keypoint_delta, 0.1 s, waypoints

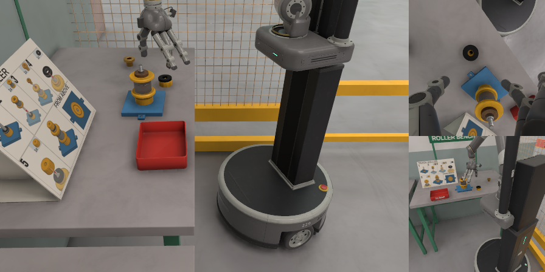R -168 490 1158, 0 100 0, 73 0 -68, 115, tips 0 -73 176, 30 124 157, 0 65 178, -30 124 157. Camera 1490, 1 59 81, 100 -1 0

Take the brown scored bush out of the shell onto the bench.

R485472462513500490488500511t500508500i500500500m500489500r500500500
